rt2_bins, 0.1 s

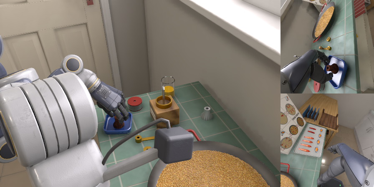R 458 -257 279, 25 18 -95, -2 -98 -19, 96, tips 15 -12 123, 21 106 124, 4 106 125, -13 107 122, -28 104 102. L 365 333 46, 18 24 -96, -80 60 0, 34, tips 15 -23 124, 23 -72 125, 7 -71 125, -10 -40 66, -21 -39 59. Base. Camera 481 -352 633, -3 81 -58, 100 -3 -8

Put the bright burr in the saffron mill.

0 128 128 128 128 128 128 0 128 128 128 128 128 128 128 128 128 128 128 128 128 128 128 128 128 142 128 128 130 162 128 128 128 128 128 128 128 128 128 128 128 128 128 128 128 128 128 128
